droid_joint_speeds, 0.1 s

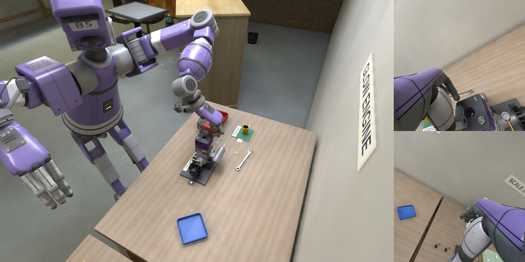R joints 29 113 21 105 105 -72 23, 447 -381 385, 0 0 -100, 100 0 0, 96, tips 15 -12 123, 21 106 124, 4 106 125, -13 107 122. L joints 143 35 -124 119 65 -74 110, 505 131 159, -1 0 -100, -93 -37 1, 5, tips 17 -33 106, 18 -62 108, 6 -44 69, -10 -40 63. Torso joints 442. Base. Camera 876 -425 796, -46 58 -68, 79 61 -1

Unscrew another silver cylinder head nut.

[-0.01, -0.02, -0.01, 0.00, -0.01, 0.01, -0.01, 0.00, 0.000, 0.000, 0.000, 0.000, 0.000, 0.000, 0.000, 0.000, 0.000, 0.000, 0.000, 0.000, -0.02, 0.61, -0.07, 0.00, -0.02, 1.26, -2.10, 0.94, 0.000, 0.000, 0.000, 0.000, 0.000, 0.000, 0.000, 0.000, 0.000, 0.000, -0.002, 0.012, 0.005, 0.000, 0.000, 0.00]
